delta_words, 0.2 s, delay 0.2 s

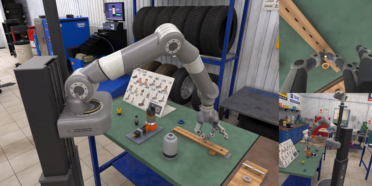R 365 688 936, 9 100 1, 99 -9 6, 2, tips 0 -14 175, 30 99 175, 0 11 178, -30 100 174. Base. Camera 752, -1 40 91, 100 2 0

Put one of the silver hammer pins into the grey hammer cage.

R left 1 up 24 tipaway 0 close 2t500510496i500496501m500483493r500496501 B500500500
